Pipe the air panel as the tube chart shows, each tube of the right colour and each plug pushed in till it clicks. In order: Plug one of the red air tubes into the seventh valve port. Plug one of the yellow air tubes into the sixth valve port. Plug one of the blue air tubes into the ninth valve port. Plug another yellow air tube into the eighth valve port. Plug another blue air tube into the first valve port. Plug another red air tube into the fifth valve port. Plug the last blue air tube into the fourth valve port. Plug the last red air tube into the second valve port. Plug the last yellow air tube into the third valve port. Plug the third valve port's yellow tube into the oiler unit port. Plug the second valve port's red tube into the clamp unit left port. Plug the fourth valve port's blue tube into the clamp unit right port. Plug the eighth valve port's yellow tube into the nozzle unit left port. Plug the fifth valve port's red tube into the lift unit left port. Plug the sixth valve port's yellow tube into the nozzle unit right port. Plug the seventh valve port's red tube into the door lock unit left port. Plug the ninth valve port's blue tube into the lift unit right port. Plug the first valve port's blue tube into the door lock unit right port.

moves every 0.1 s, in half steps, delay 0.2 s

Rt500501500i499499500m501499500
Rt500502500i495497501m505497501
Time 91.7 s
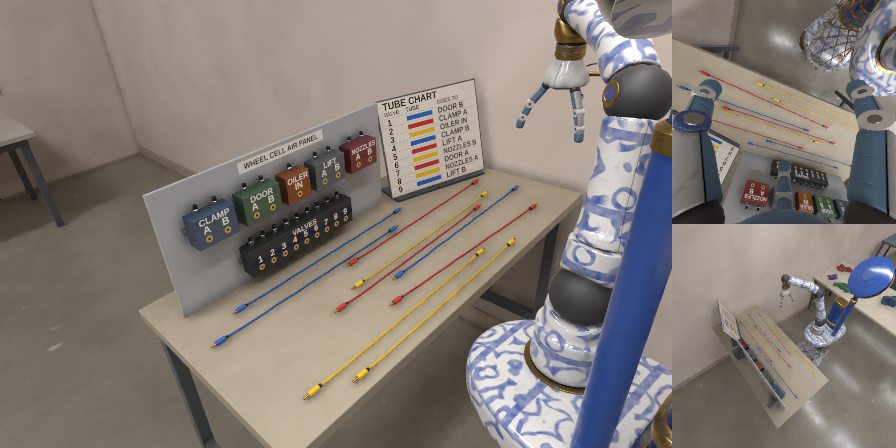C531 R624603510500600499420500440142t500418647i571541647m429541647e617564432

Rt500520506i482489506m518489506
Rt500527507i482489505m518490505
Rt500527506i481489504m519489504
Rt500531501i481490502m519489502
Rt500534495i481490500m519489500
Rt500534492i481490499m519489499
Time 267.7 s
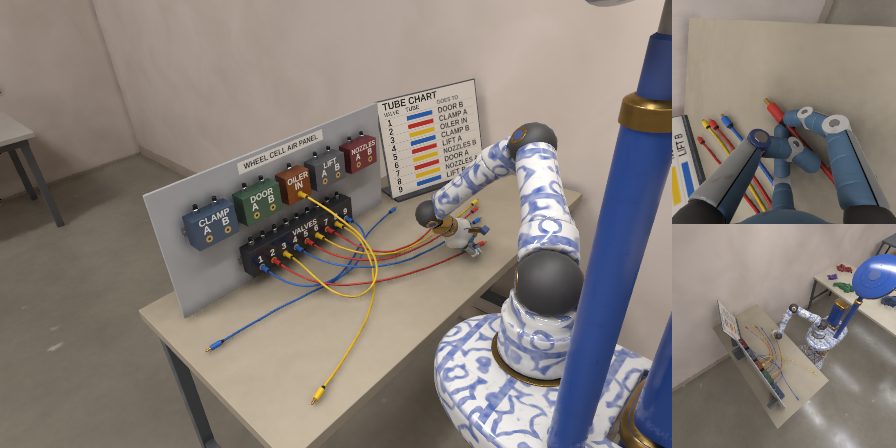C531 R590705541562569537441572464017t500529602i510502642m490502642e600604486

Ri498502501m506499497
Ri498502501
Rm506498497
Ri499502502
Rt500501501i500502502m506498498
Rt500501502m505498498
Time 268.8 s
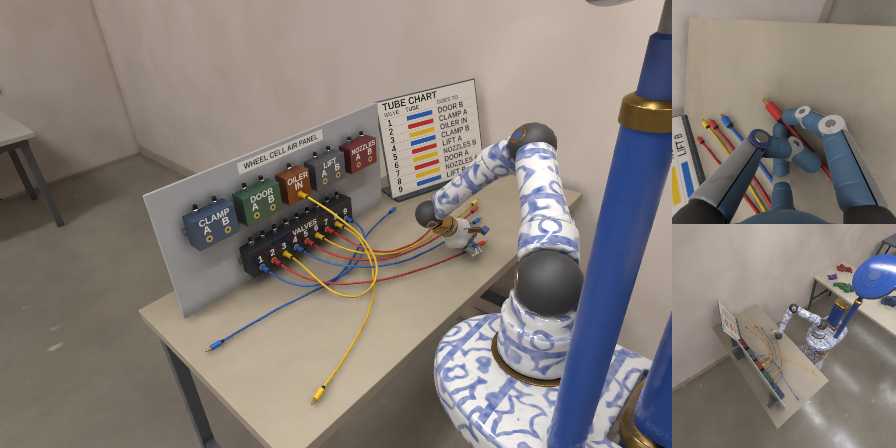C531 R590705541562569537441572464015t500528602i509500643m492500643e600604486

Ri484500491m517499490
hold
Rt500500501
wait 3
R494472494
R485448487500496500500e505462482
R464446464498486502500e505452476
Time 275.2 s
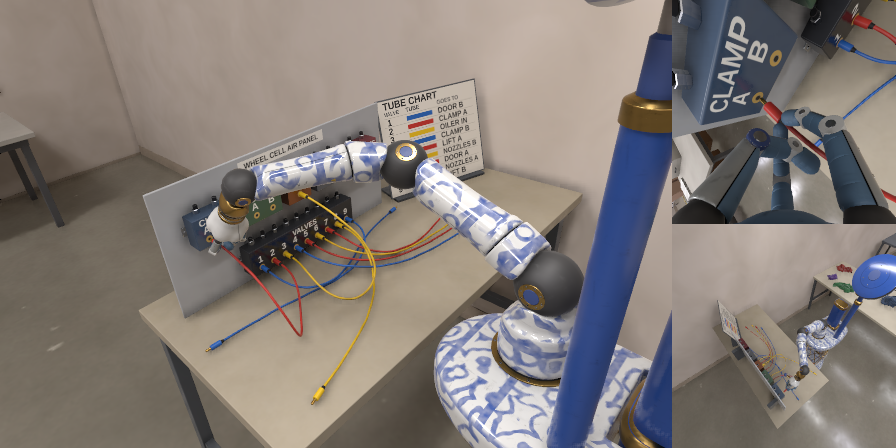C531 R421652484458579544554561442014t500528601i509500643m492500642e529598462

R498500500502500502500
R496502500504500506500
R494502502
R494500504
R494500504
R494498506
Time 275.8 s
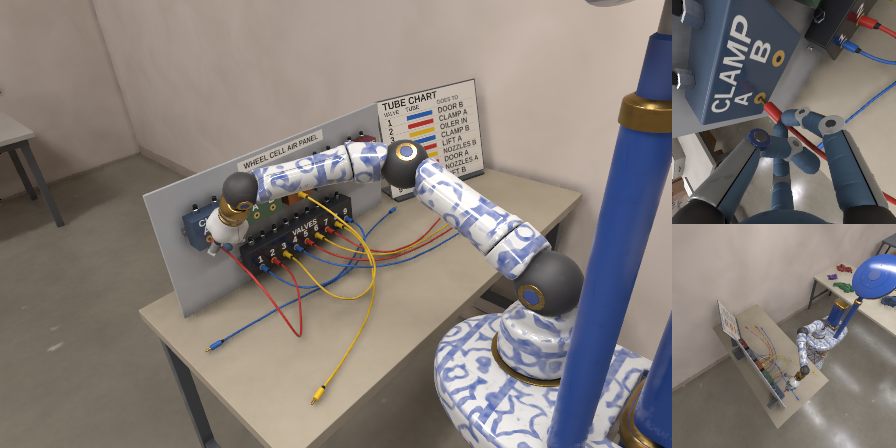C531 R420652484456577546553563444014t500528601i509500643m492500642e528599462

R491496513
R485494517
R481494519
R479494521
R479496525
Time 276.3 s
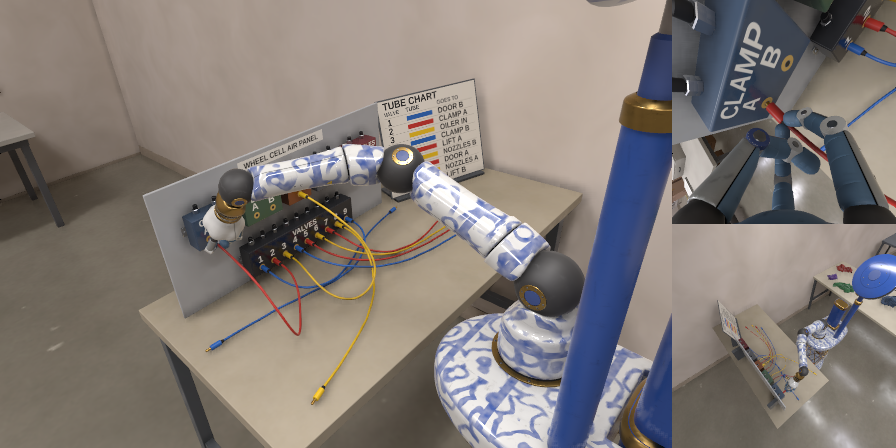C531 R417651486457578546553563443016t500528601i510505644m492505643e526601461

R479502525t500501501
R483504523502500502500
R489504515t500500499
R496504506t500499498
R506504498
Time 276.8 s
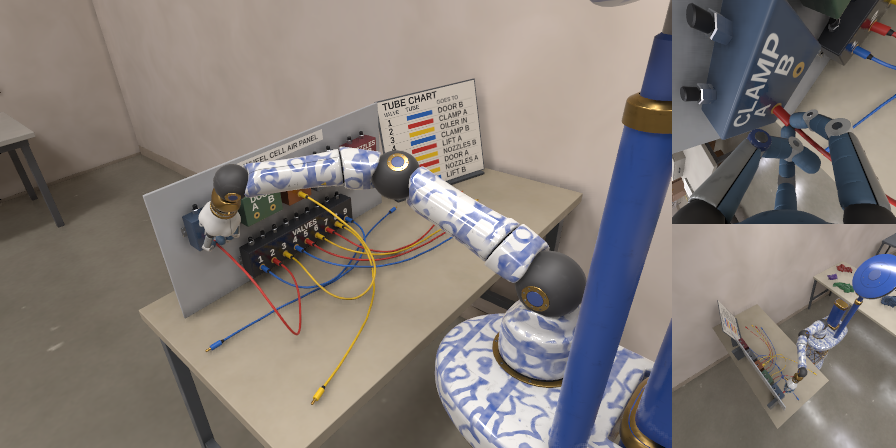C531 R415650488457578546554563443021t500528602i510510644m493510644e524602459

R512508491
R515510487
R511506489
hold
Rt500501502
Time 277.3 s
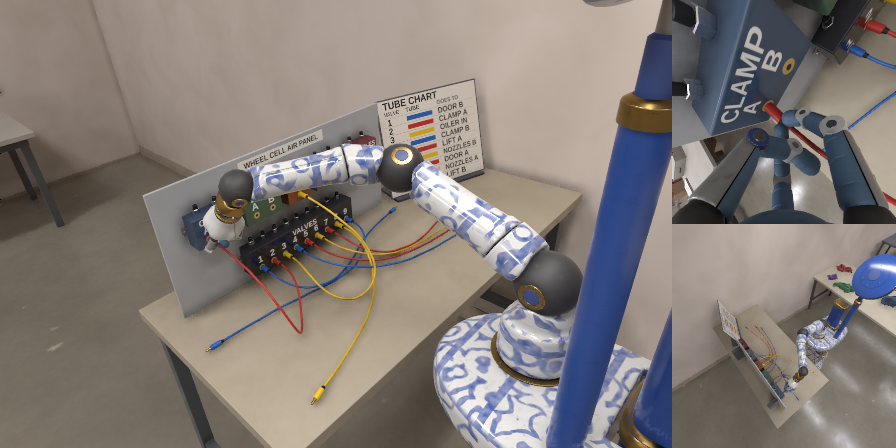C531 R418652487456577546553564444014t500527600i509500642m492500642e527600461

hold
R504498494
Rt500500498i484501492
Rm517500491
hold
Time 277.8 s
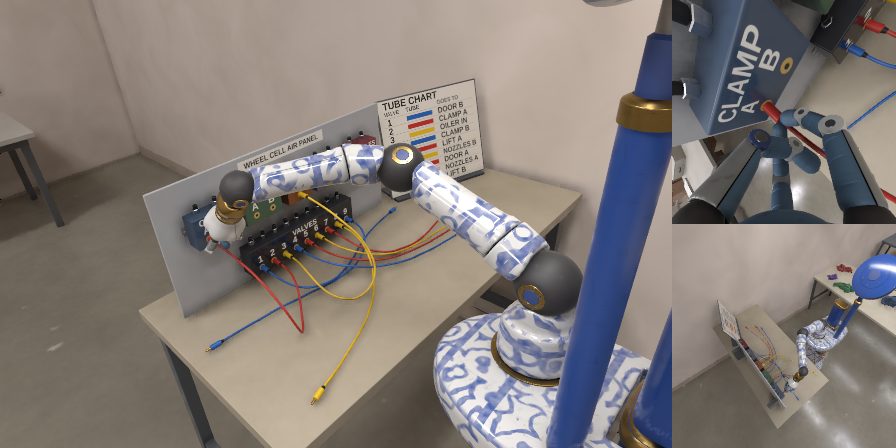C531 R418652487456577546553564444015t500528601i509499642m492499642e527600462

hold
Rt500500501i504504500m497503500
Ri507504499m493504499
Rt500500502i507504499m493505499
Rt500500502i508505500m492505500
Ri507507504m492507504
Ri504506505m496506505
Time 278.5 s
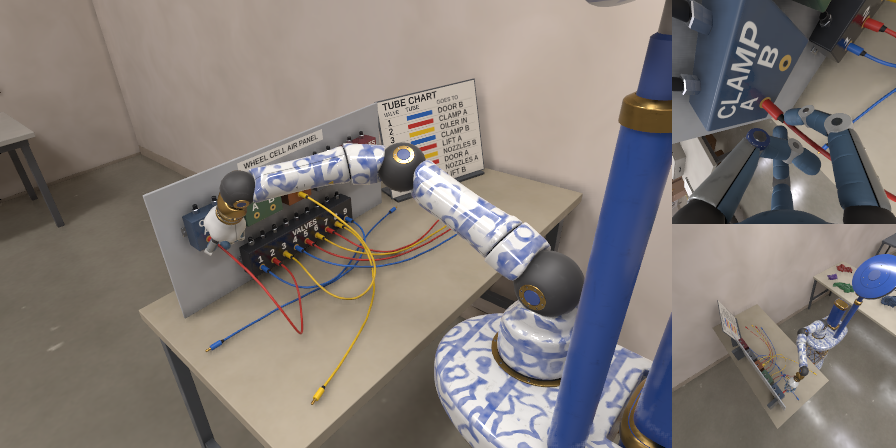C531 R418652486456577546553564444022t500528601i515503641m486503641e527599462

Rt500500498i501504504
Ri499502502m501502502
Rm501501501
Ri499501500
hold
Rt500500501i499500500
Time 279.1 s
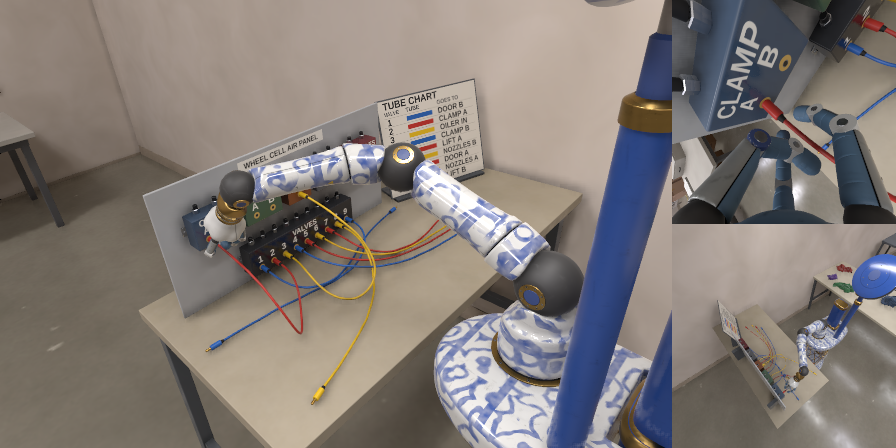C531 R418652486456577546553564444031t500528600i519511646m481510647e527599462

R502496498
R511476487t500500502
R525456480
R549448487502504500500
R570456504502510498500e555454515
R586474523500516498500e563458520
R593492541500520500500e567464522
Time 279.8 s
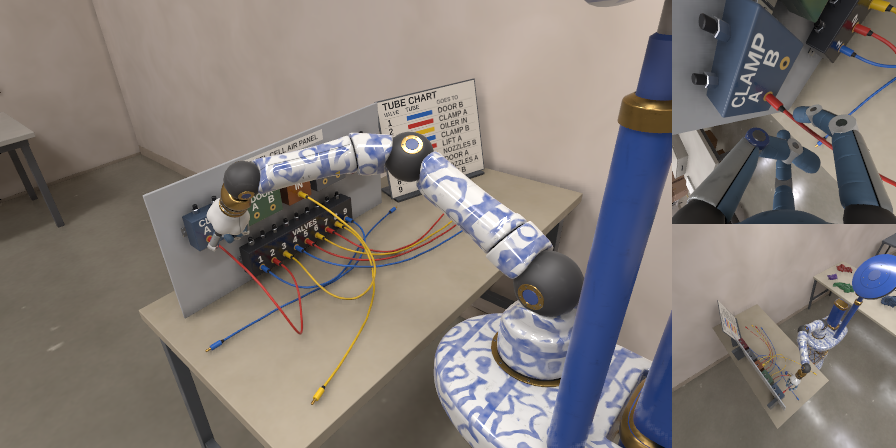C531 R424644483456577547552564444031t500528602i518510646m481510647e533593462

R595502548502522498500
R597504550502522498500
R595504550500522498500
R595504550500522498500
R595504548500522498500e562476504
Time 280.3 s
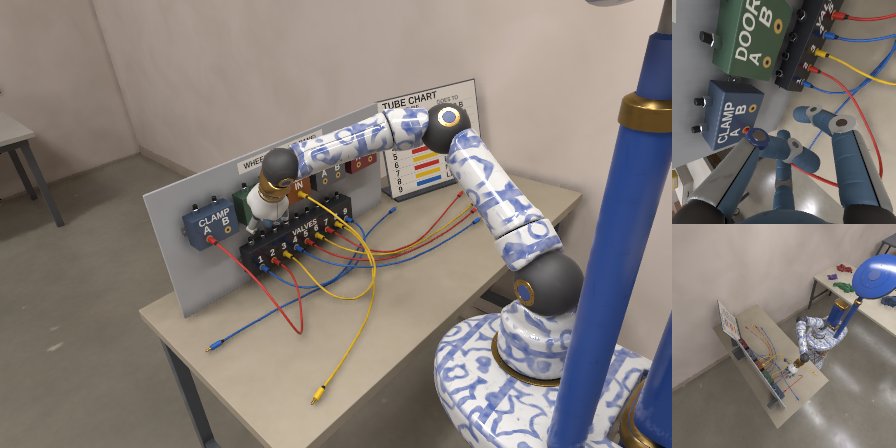C531 R451641494466576556540565436031t500528603i518510646m481510647e555581467

R595502548500522500500e562480502
R595502550502522500500e562480498
R595504550502522498500
R595504550500522498500
R593502549500522498500
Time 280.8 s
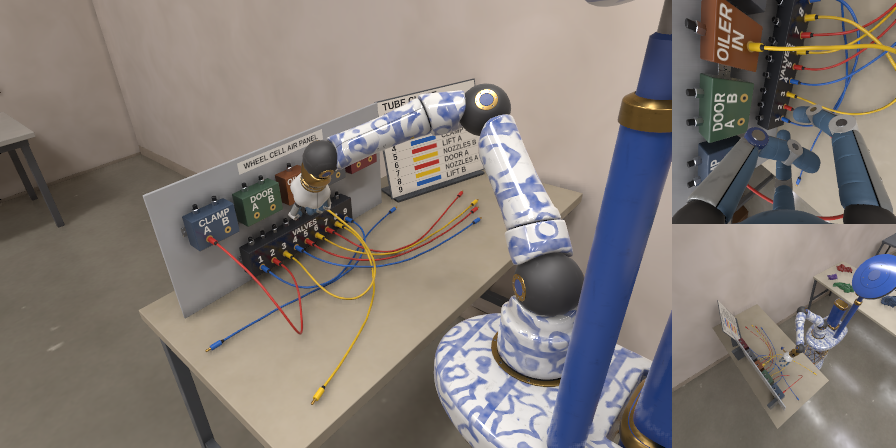C531 R477642508477575562527566430031t500528603i518510646m481510647e572574467

R593502549502522500500e551486489
R593502549502522500500e552490491
R595502550502522498500e547490487
R593502549502522498500e543492485
R593504549502522500500e541494488
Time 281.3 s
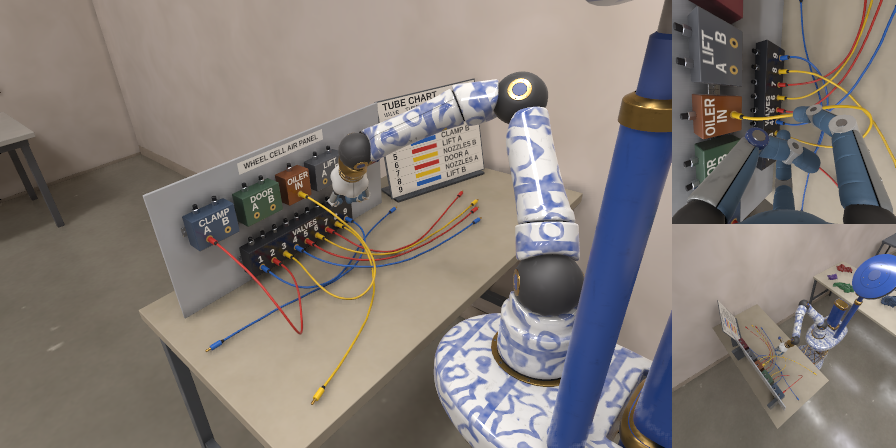C531 R503643521490574566512567427031t500528602i518510646m481510647e586570463

R595502548502522500500e541494488
R593502549500520500500
R593502549500520500500
R593502549502522500500
R593502549502522498500e530504496
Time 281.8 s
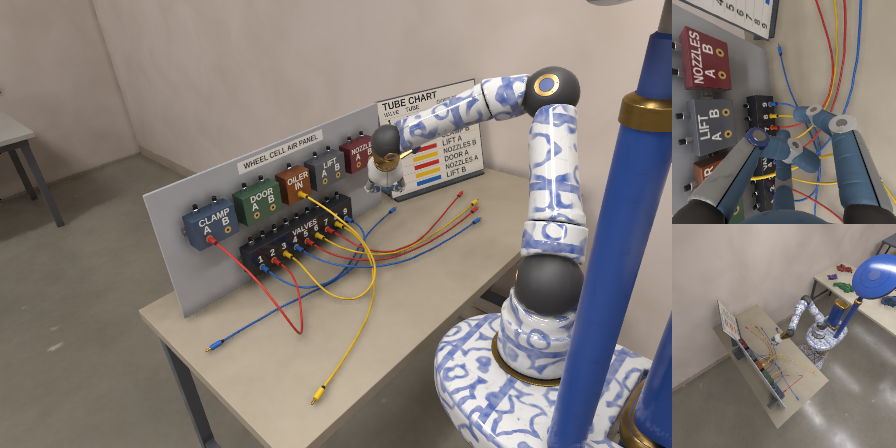C531 R528643535502574568498568426031t500528602i518510646m481510647e598569460

R593502549502522498500e530508500
R593504551502522500500e528508500
R591506549502522500500e524510503
R589514549502524500500e521516509
R585530547504528500500e513524521
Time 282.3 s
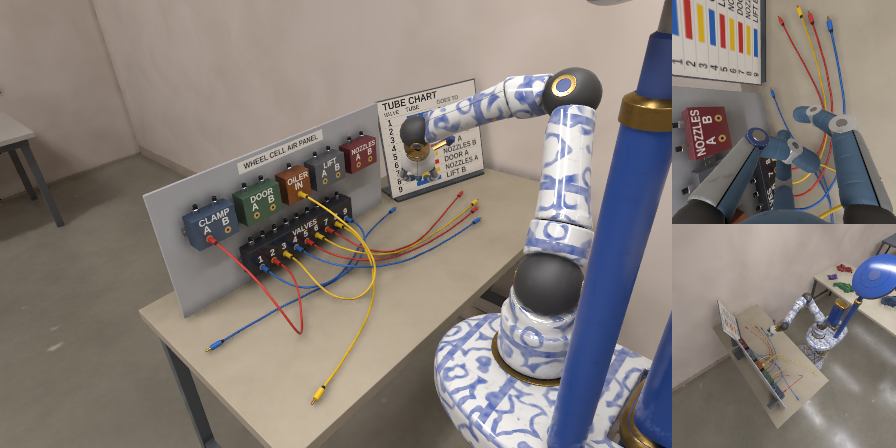C531 R554644548516573567483569429031t500528603i518510646m481510647e605571459

R579546543504532500500e506532534
R566566536504536498500e497542546
R556580531504538498500e487552557
R542590526504538498500e482560561
R535596522502536498500
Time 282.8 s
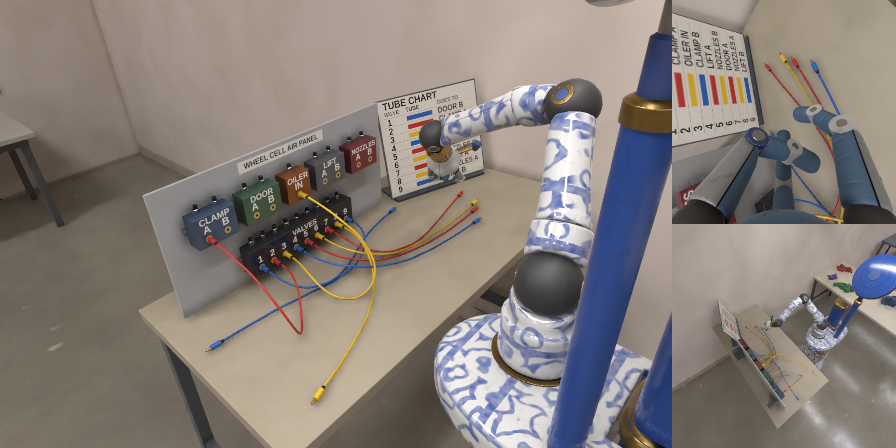C531 R576657559535571561464570438031t500528602i518510646m481510647e607581469

R531600520502534498500
R531600520502530500500
R529594524502520500500
R529586524502510500500e498568532
R523568521
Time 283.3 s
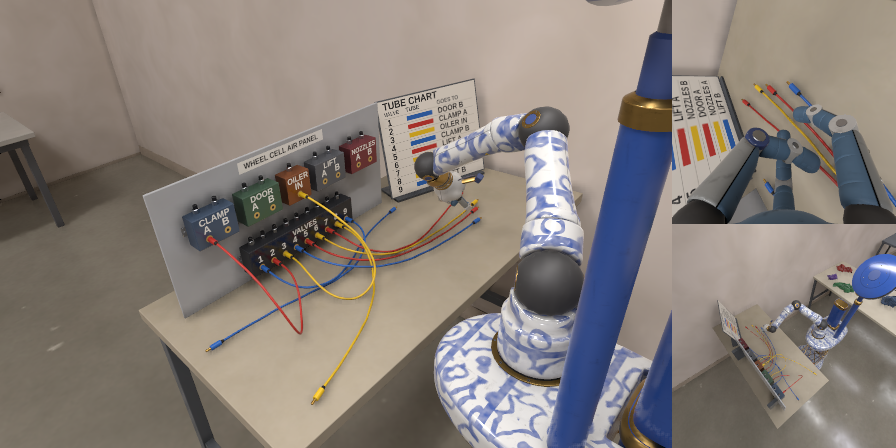C531 R586683565553570548448571453031t500528602i518510646m481510647e601600484

R515546513502500500500
R506524506
hold
hold
hold
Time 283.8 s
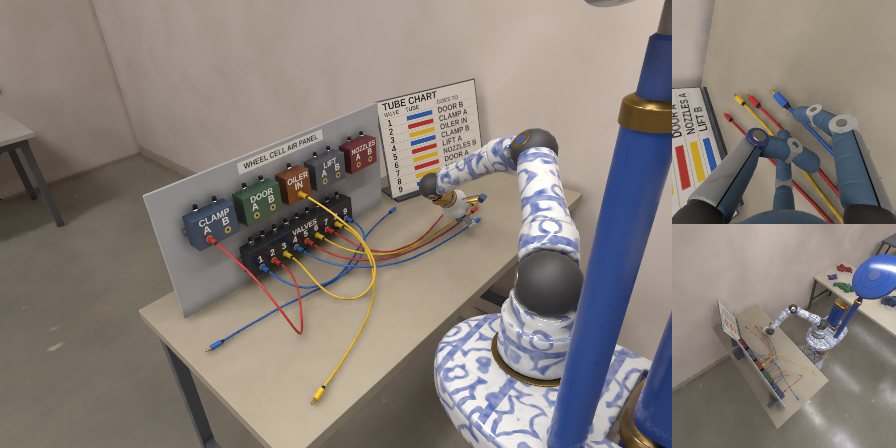C531 R591696569554569547448572455031t500528603i518510646m481510647e602608487

hold
hold
hold
R511514509
R519528517
R521532519500498500500
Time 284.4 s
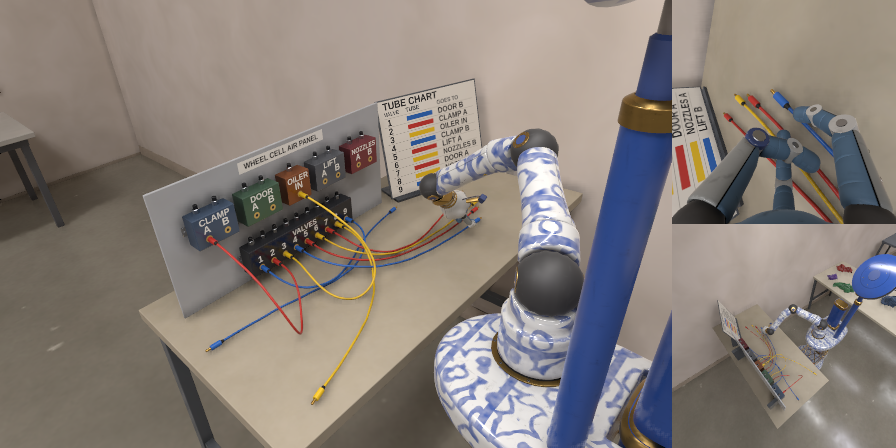C531 R592697570554569547447572455031t500528603i518510646m481510647e602609487

R519526517
R517520513
R513516509
R508510506500500500500
Ri501503502m500503501
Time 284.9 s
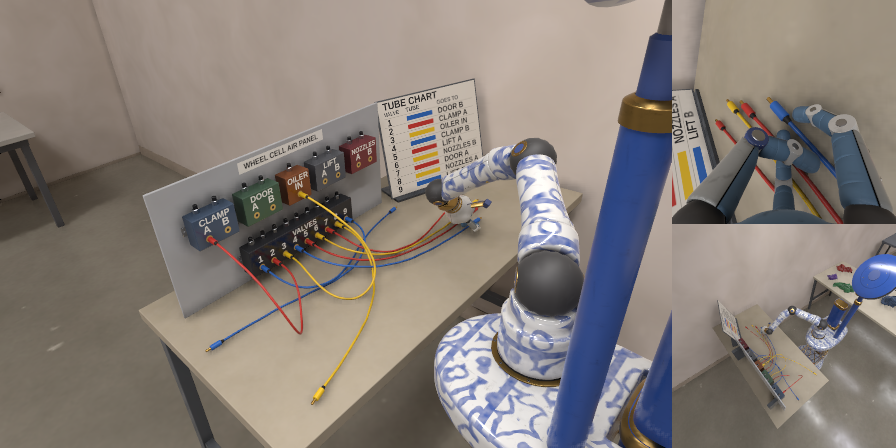C531 R597704574554569548448572454029t500528603i517508646m482509646e603614489

Ri503506503m499506502
Ri504509503m499508502
Ri490500501m510500501
Ri483494492m517494492
hold
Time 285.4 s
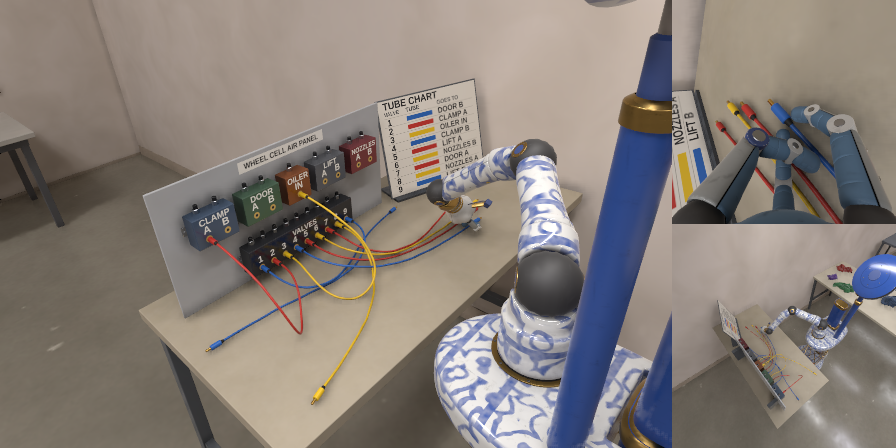C531 R597704574554569548448572454027t500528602i516508647m484509647e603614489

Ri492499495m508498495
Ri492501496m508501496
hold
Ri491500496
hold
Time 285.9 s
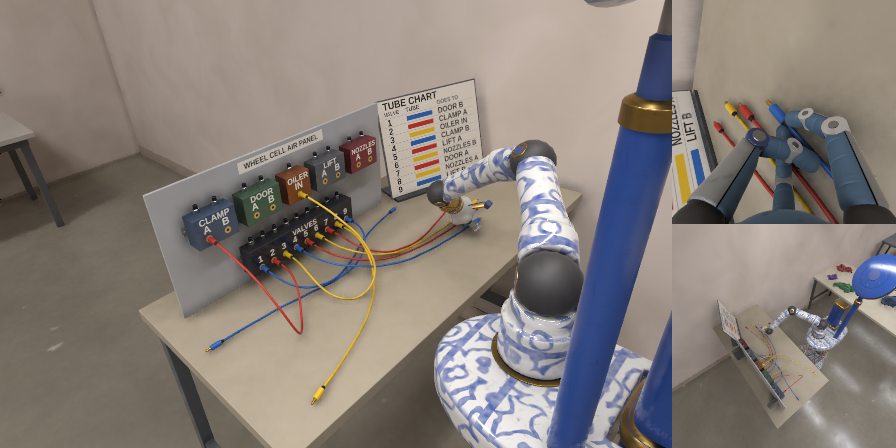C531 R597705574554569548448572454018t500528603i510505644m490505644e603615489

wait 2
Rt500500498i486492491m514492492
Ri485492490m514492491
Ri486493491
Ri486498492m513498493
Rt500500501i486500493m513500494
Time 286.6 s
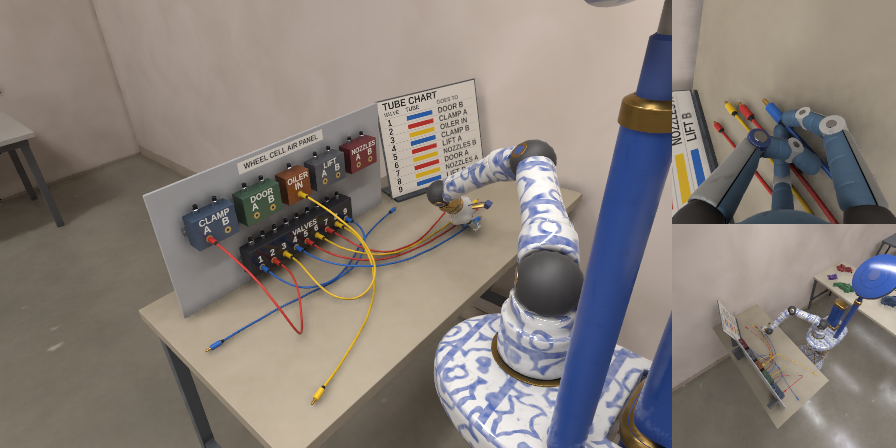C531 R597705574554569548448572454015t500528601i509500642m490501642e603615489

Rt500500502
hold
hold
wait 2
R496472494
R487446483500496500500
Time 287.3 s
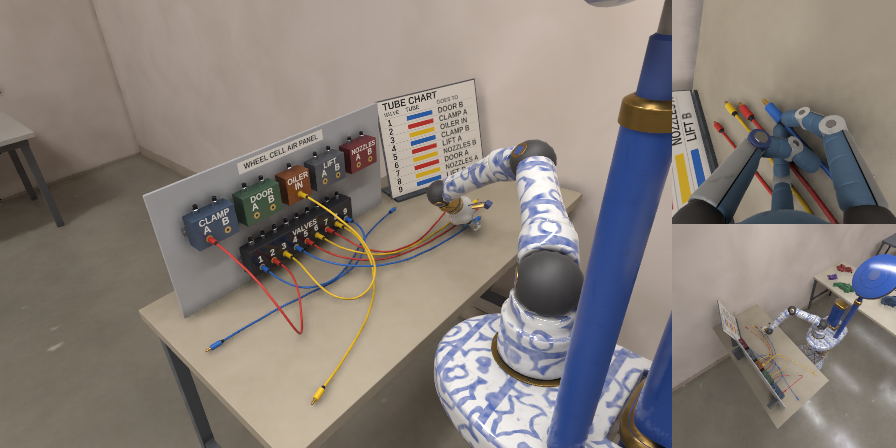C531 R597705574554569548448572454015t500528602i509500642m490501643e603615489

R471446454498488502500
R456460427496480502500e526432466
R451472411494474502500e526436464
R448478405494472502500e520438463
R446482403492472504500e514444463
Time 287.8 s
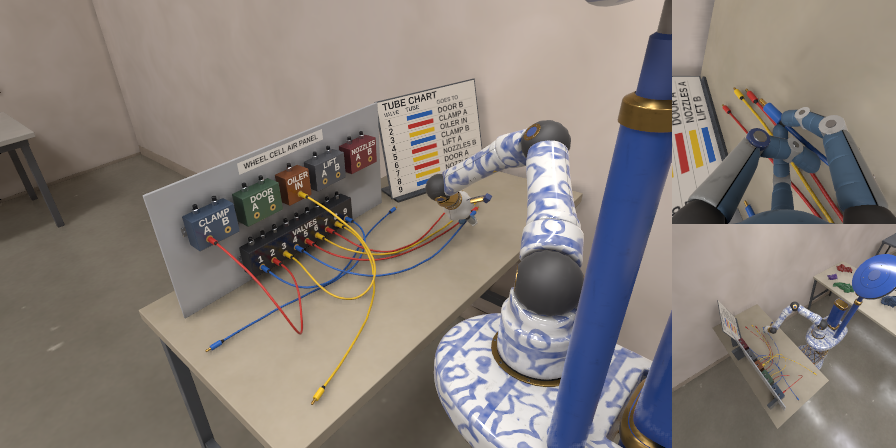C531 R588693560546571553454570446015t500528602i509500642m490501643e607599482

R444484405490472505500e510448463
R442484407490470503500e506452464
R441484409490468503500e502454464
R439484409486466503500e500456464
R439484413484464503500e500458464
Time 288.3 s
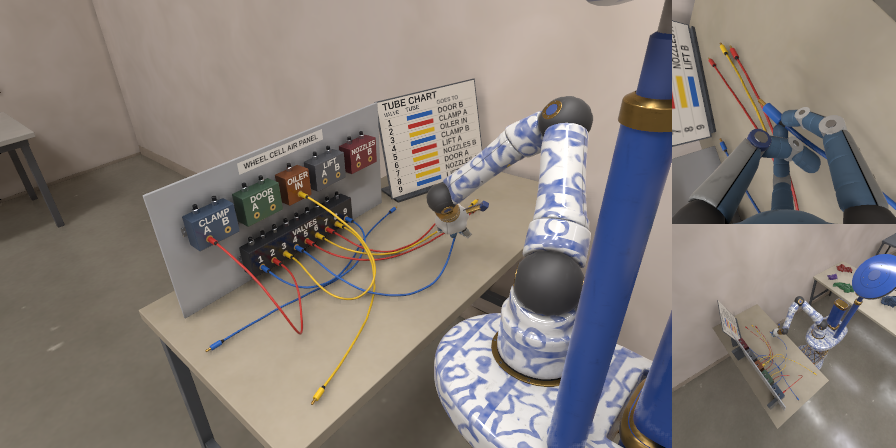C531 R574689537530575559467566432015t500528602i509500642m490501643e609587474

R439486419484462503500e496462466
R439488423484464501500e494466468
R437486426484464501500e492470472
R437486426484464501500e492472472
R434482428484462501500e490474475
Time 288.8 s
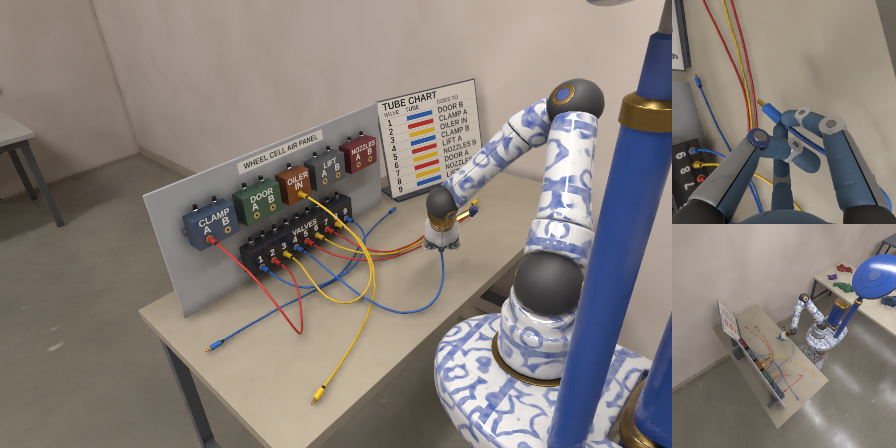C531 R556684513508584554494555416015t500528602i509500642m490501643e608575463

R426478430484462501500e487476477
R418472435486464503500e481478481
R414466439488466503500e479484487
R413460445492468502500e478488493
R411456451494470502500e476494499
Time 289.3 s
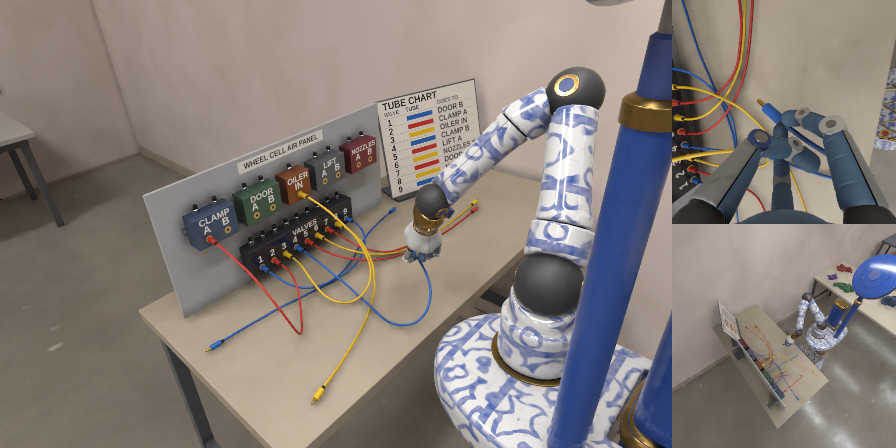C531 R535678494491589544522545413015t500528602i509500642m490501643e603569457

R407452459496472502500e472496504
R406450466498476504500e468500508
R406448470500478504500e463500510
R406444472502480502500e459502510
R406444474502480502500
